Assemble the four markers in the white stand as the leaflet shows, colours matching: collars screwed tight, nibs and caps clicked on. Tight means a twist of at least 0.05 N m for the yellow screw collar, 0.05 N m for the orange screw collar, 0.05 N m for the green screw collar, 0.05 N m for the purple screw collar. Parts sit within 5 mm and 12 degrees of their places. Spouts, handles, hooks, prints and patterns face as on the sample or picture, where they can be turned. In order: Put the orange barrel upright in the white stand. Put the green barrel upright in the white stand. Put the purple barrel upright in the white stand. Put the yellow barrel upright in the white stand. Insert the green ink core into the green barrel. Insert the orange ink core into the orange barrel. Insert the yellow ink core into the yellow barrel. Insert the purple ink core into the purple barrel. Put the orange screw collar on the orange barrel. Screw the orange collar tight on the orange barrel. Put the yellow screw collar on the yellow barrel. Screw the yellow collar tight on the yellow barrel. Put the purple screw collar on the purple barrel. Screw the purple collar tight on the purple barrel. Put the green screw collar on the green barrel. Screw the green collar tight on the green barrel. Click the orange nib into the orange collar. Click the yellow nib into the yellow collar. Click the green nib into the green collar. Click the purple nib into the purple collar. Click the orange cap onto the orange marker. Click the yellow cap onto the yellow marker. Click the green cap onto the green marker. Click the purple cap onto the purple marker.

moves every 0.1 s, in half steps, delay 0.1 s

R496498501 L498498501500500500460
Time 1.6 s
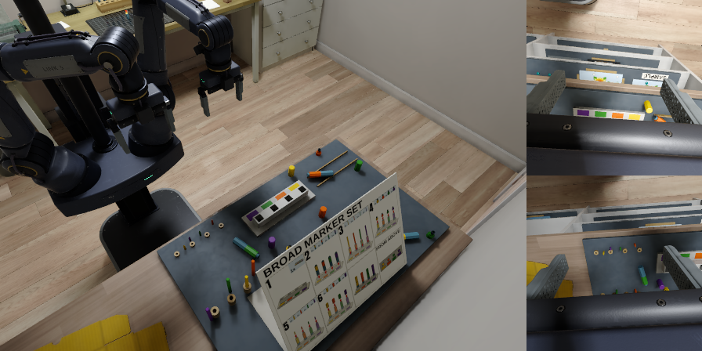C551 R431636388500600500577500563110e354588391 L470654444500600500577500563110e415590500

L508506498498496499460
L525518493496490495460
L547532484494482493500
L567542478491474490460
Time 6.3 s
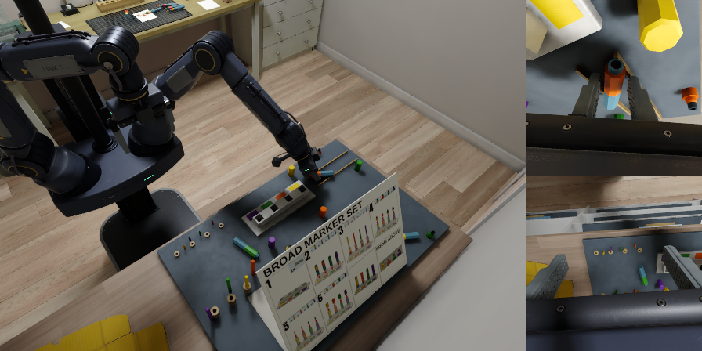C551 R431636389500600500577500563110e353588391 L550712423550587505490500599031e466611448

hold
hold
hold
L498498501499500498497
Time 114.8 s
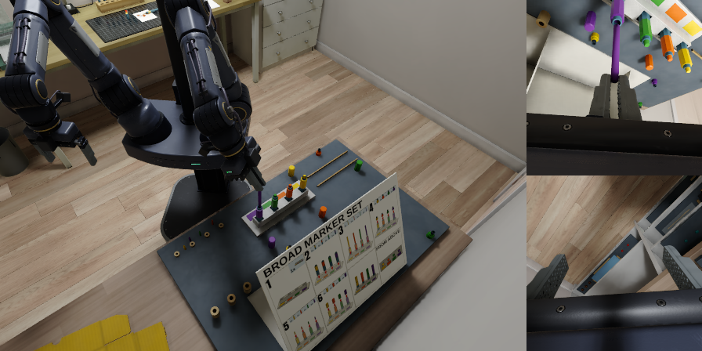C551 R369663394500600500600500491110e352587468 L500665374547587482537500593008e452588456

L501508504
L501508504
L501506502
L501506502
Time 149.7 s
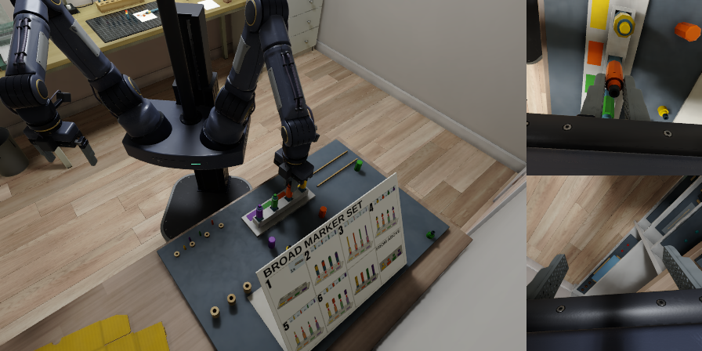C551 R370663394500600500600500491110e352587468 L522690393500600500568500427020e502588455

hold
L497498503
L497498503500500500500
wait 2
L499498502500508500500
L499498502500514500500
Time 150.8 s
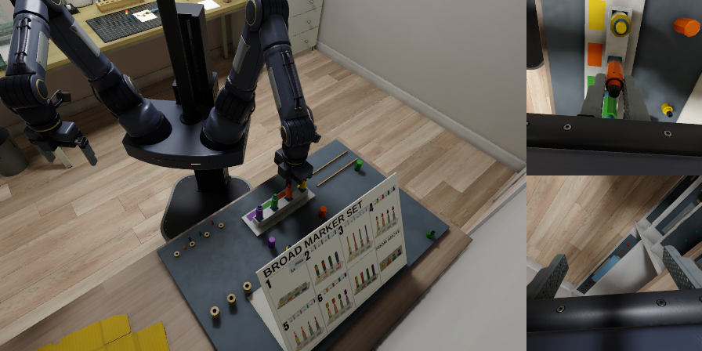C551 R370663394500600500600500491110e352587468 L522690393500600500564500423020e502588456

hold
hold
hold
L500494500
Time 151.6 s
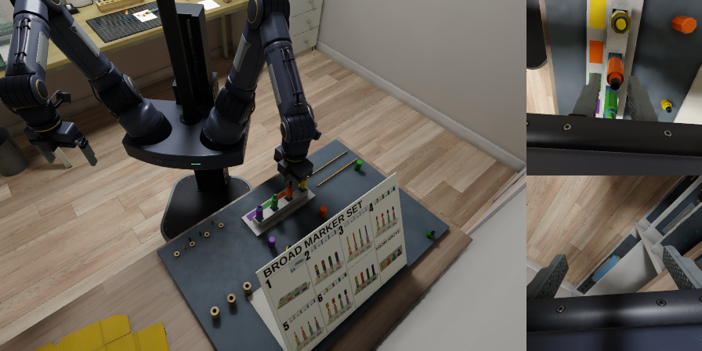C551 R369663394500600500600500491110e352587468 L522686393500600500564500423031e503588459

L498472473500436500500
L499502469500426500500
L501516468500422500500
L499518469500420500500
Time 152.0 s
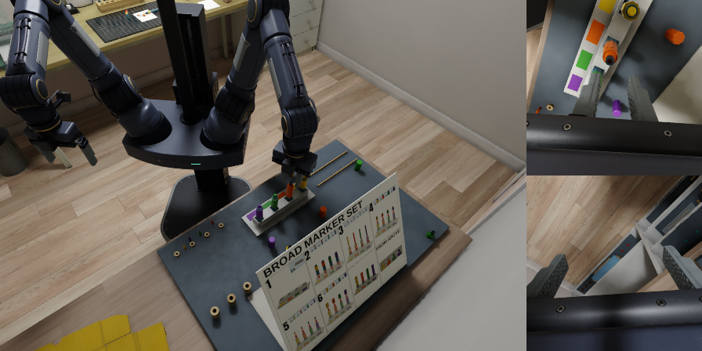C551 R369663394500600500600500491110e352587468 L522680387500600500593500463031e501588454

L499518469500420500500
L500518471500422500500e470504448
L500516471498422501500e468506449
L499516469498422501500
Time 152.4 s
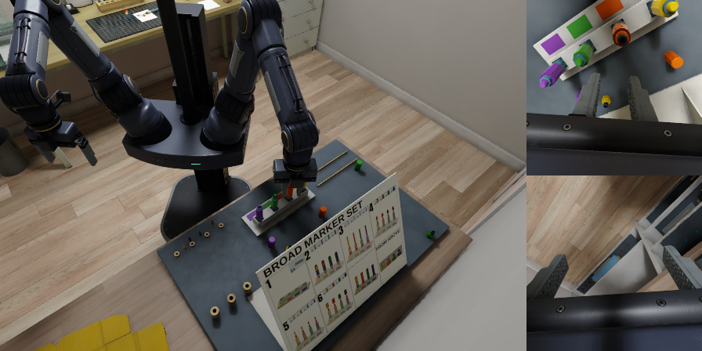C551 R369663394500600500600500491110e352587468 L522684380500600500598500519031e495589443

L499516469500420500500
L500518471500420500500
L499518469500422500500
L499518469500420500500
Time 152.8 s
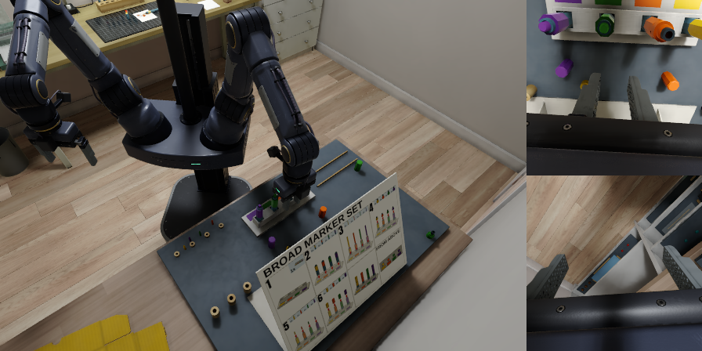C551 R369663394500600500600500491110e352587468 L522688374500600500571500570031e489591433

L499518469500420500500
L500516471499420498500
L500516471499420498500
L499516469498420501500e466528449
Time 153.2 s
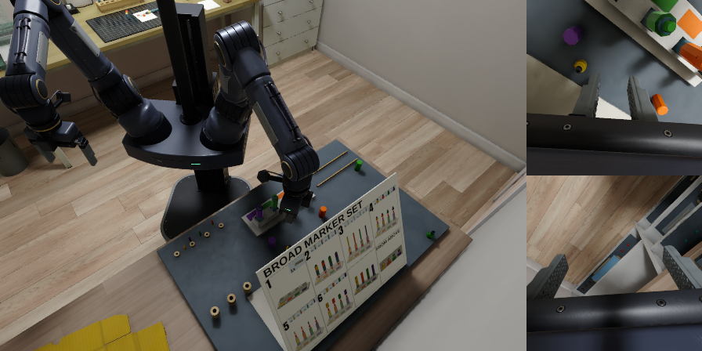C551 R369663394500600500600500491110e352587468 L522691368500600501529499596031e484595425

L499518469498422501500
L499518469498422501500
L499518469500422500500
L499516469500422500500
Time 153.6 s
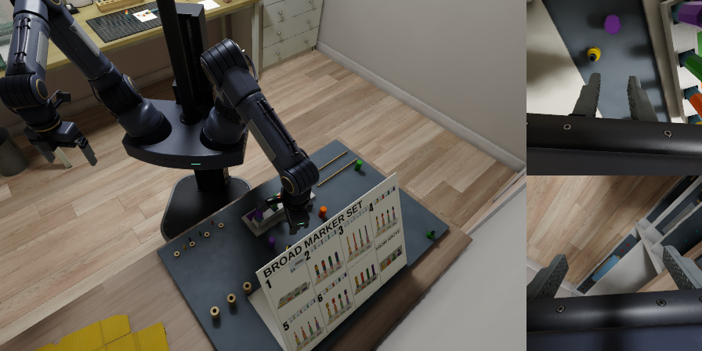C551 R369663393500600500600500491110e352587468 L522696360500600500465500594031e476603412

L500520471500422500500
L501522475498432501500
L501530483498452499500
L500534492499476498500
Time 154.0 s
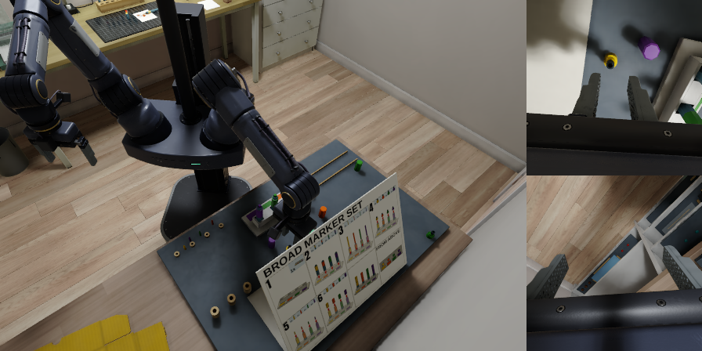C551 R369663394500600500600500491110e352587468 L521700354500600500426499567031e473609406

L499526498500490500500
hold
hold
hold
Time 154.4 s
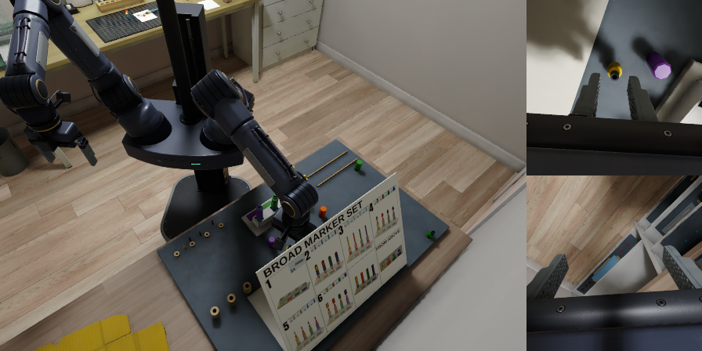C551 R369663394500600500600500491110e352587468 L522705353500600500418500558031e473612403

L499520502
L497540503
L499546504
L501538504
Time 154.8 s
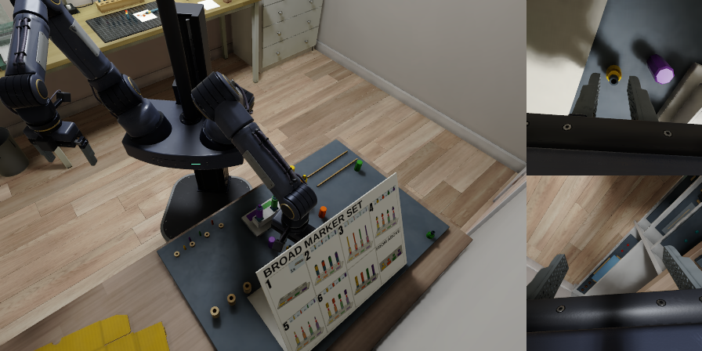C551 R369663394500600500600500491110e352587468 L521710353500600500419500558031e473614401

L501522502
hold
hold
L499498502500500500497
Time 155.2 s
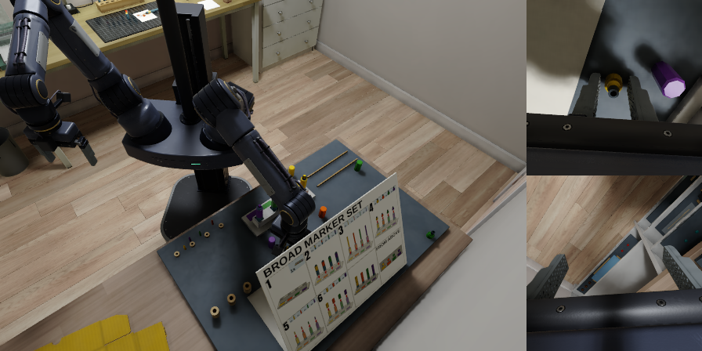C551 R369663394500600500600500491110e352587468 L521715353500600500419500558031e473616400

hold
hold
L501498502
hold
L501498502500500500497
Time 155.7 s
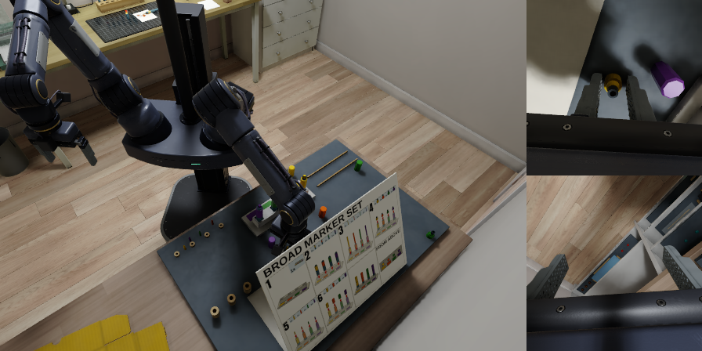C551 R369663394500600500600500491110e352587468 L521715353500600500419500558028e473616400

hold
L501498502500500500497
hold
L501498502500500500497
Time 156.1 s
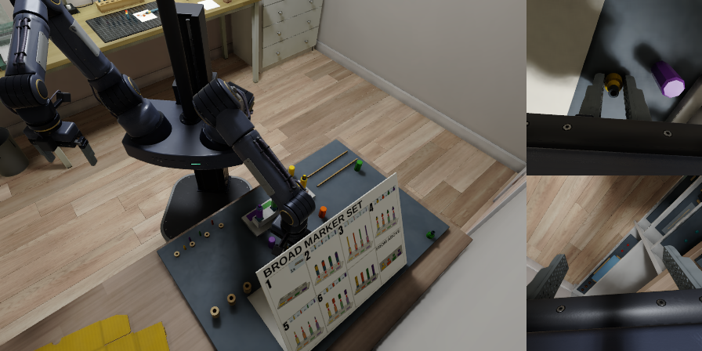C551 R369663394500600500600500491110e352587468 L521714353500600500419500558022e473616400

hold
L499498502498500501497
hold
hold
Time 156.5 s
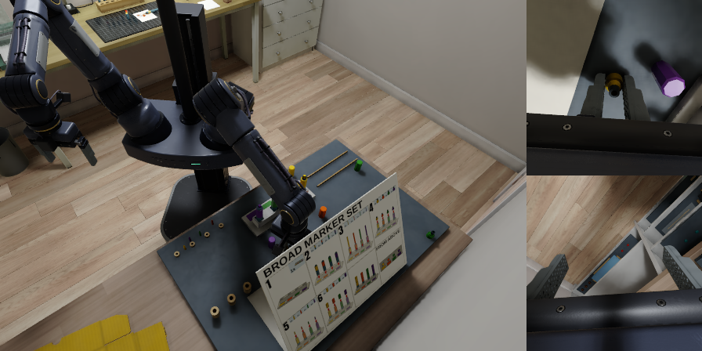C551 R369663394500600500600500491110e352587468 L521714353500600500419500558020e474615400

L500500500
hold
hold
hold
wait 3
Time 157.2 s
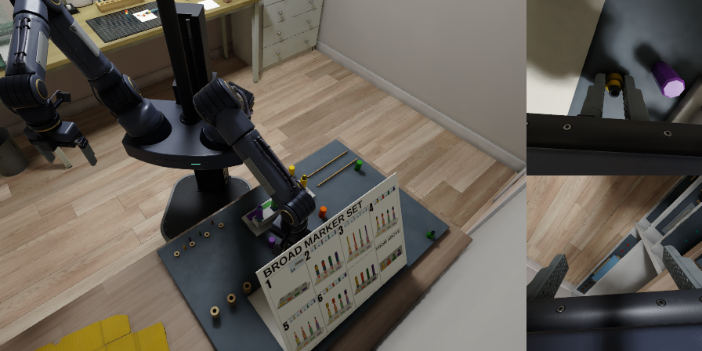C551 R369663394500600500600500491110e352587468 L521714353500600500419500558020e474615400

hold
L501478504500498500500
L503454512500492500500e487484514
L508438535500470500500e481470526
L514434561500448500500
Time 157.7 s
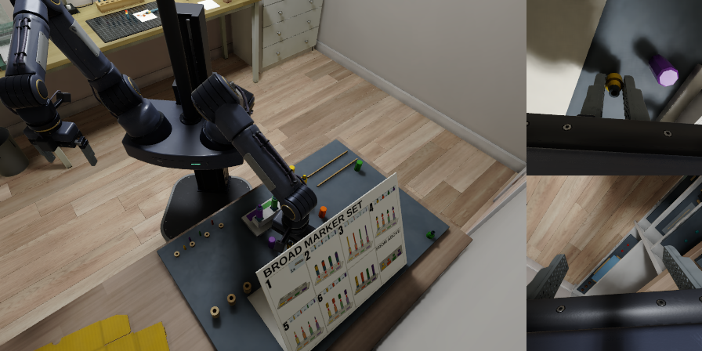C551 R369663393500600500600500491110e352587468 L522707356500600500413500550020e471612404

L519434578500432500500
L520436584500426500500
L519440586500424500500
L519440588502422499500
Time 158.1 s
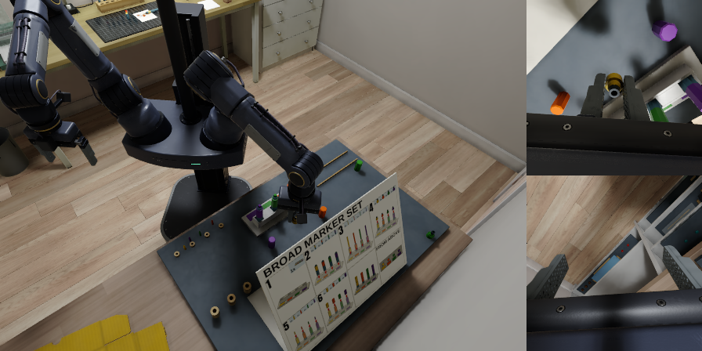C551 R369663394500600500600500491110e352587468 L526694372500600499400500501020e467603413

L521440588502424499500
L521440588502424499500e470488525
L519440588500424500500e470494517
L518448582500428500500e476500509
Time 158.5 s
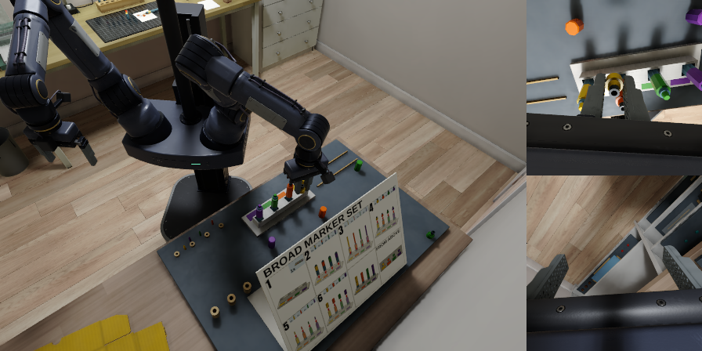C551 R369663394500600500600500491110e352587468 L531681390500600499415500447020e462599420

L517474572502438499500
L515506558502450499500
L510528535502470499500
L504534515
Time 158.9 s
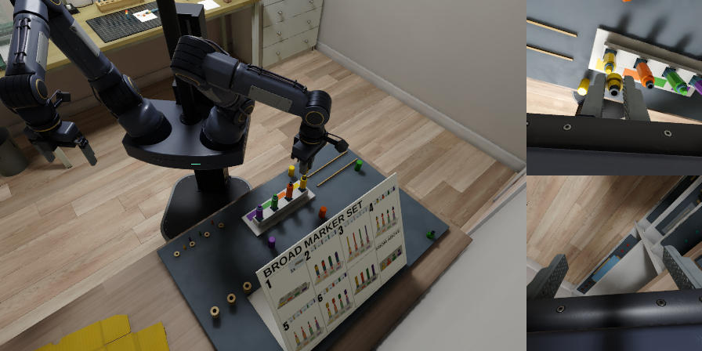C551 R369663394500600500600500491110e352587468 L534680402501600499439500420020e460601418

L499524504500498500500
L501508502
L501500502500500500500
hold
hold
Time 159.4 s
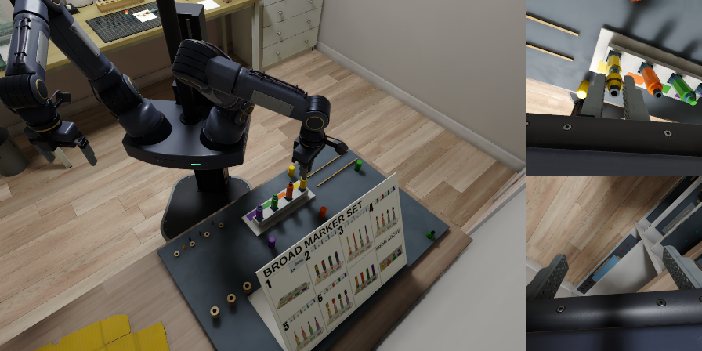C551 R369663394500600500600500491110e352587468 L534684403500600500440500420020e461601417

L500502500
L500504500
L501506502
L501508504
L501508502
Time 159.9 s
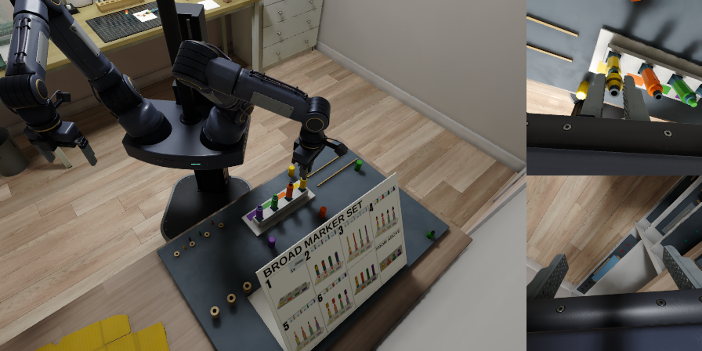C551 R369663394500600500600500491110e352587468 L534685402500600500440500420020e461601417

L499508502
L499506502
L501506502
L501506502
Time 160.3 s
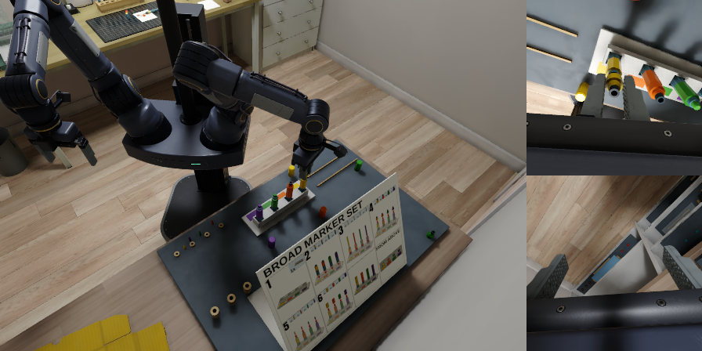C551 R369663394500600500600500491110e352587468 L534687402500600500440500420020e461602416

L501508502
hold
L501504502
hold
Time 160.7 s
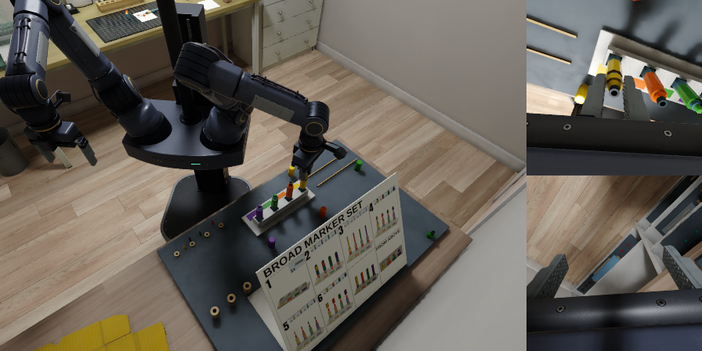C551 R369663394500600500600500491110e352587468 L534688403500600500440500420020e462602416

L499502502
L498502501
L500504500
L501504502
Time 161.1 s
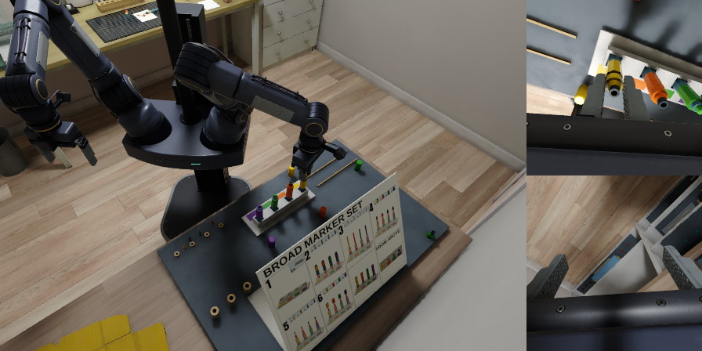C551 R369663394500600500600500491110e352587468 L534689402501600500440500420020e462602416

L501504502
L499506502
L501498502
hold
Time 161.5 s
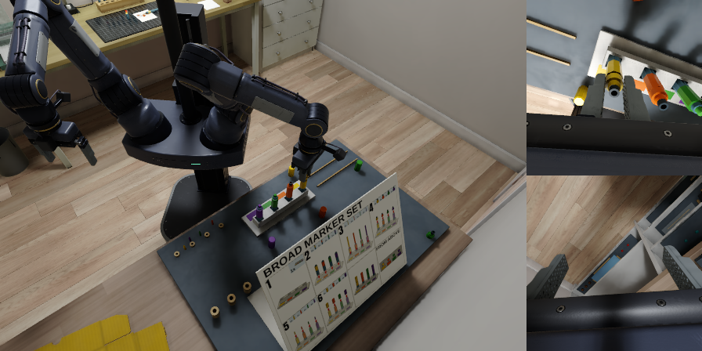C551 R369663394500600500600500491110e352587468 L534689402501600500440500420020e462602415

L501500502
hold
hold
hold
L499500502500528500500
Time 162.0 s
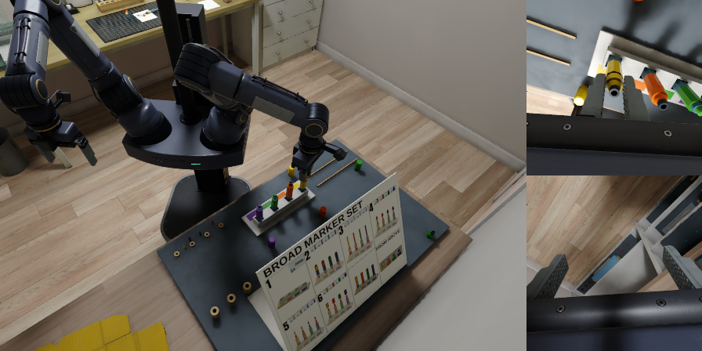C551 R369663394500600500600500491110e352587468 L534689402500600500440500420020e462602415

L499500502500556500500
L499500502500584500500
L501502502500600500500
L501502502500608500500
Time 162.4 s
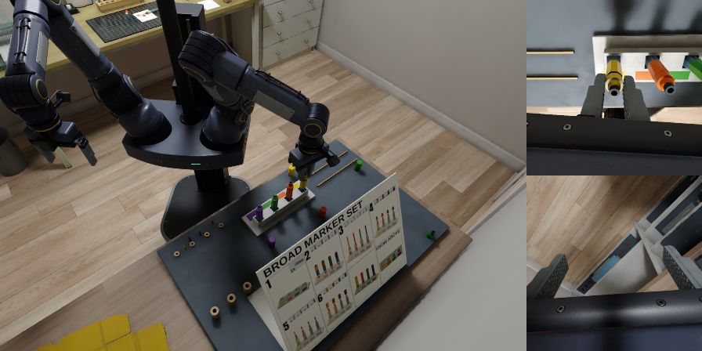C551 R369663394500600500600500491110e352587468 L534689402500600500407500463020e467596423

L501502502500610500500
L501502502500610500500
L501502502500612500500
L499502502500610500500e558476564
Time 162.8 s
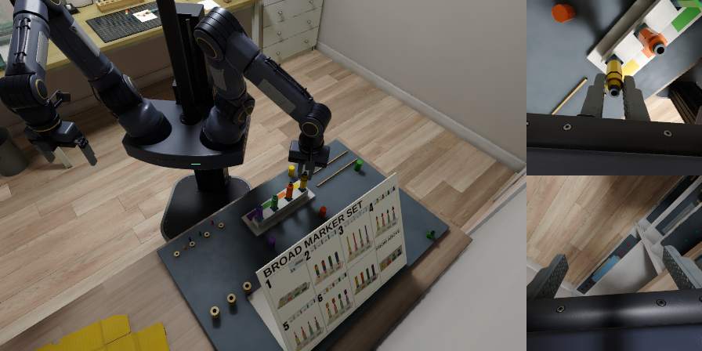C551 R369663394500600500600500491110e352587468 L534689402500600500409500541020e476589436

L501502502500606500500
L501502502500580500500
L501500502500554500500
L499500502500540500500
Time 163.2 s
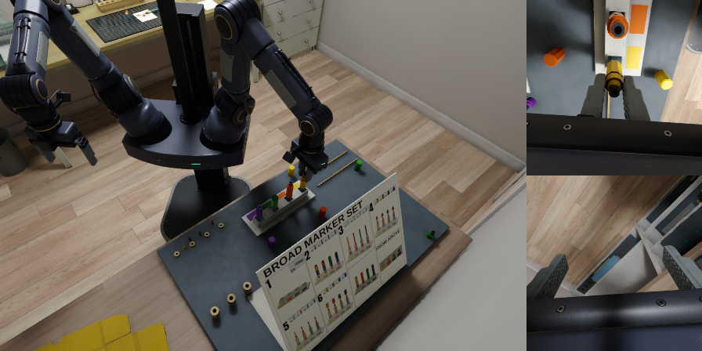C551 R369663394500600500600500491110e352587468 L534689402500600500448500585020e486586445

L501500502500536500500
L501500502498536501500
L501500502498542501500
L499502502500566500500
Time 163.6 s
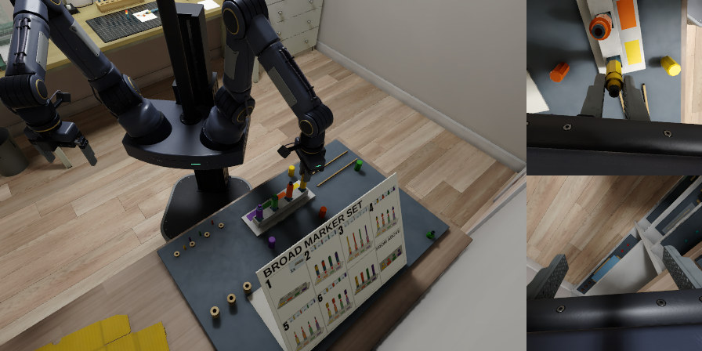C551 R369663394500600500600500491110e352587468 L534689403500600500474500596020e490586450

L499502502500592500500
L501502502500606500500
L501502502500610500500
L501500502500610500500
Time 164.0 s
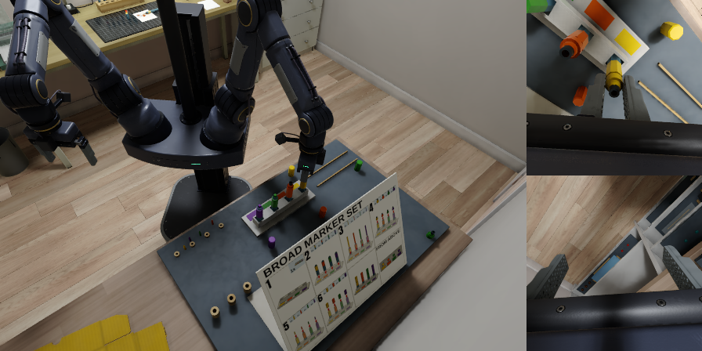C551 R369663394500600500600500491110e352587468 L534689402500600501544500590020e499587457

L499500502498612501500
L499502502498612501500
L501502502500610500500
L498500501500610500500
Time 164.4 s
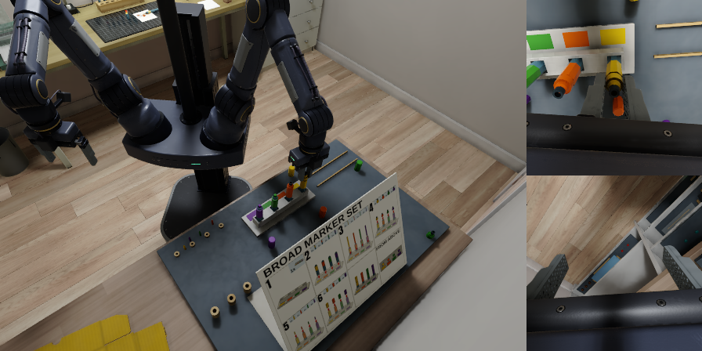C551 R369663394500600500600500491110e352587468 L534689403500600500595500531020e503588460

L498500501500612500500
L499500502500612500500
L499500502500610500500
L499500502500608500500
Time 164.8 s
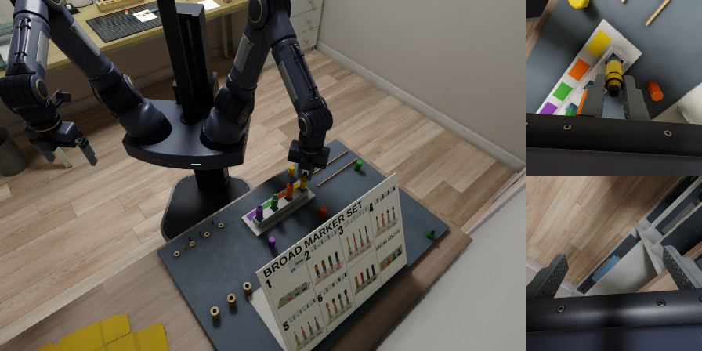C551 R369663394500600500600500491110e352587468 L534690403501600501588500453020e504588461

L501500502500610500500
L501500502500610500500
L499500502500610500500
L499500502500612500500
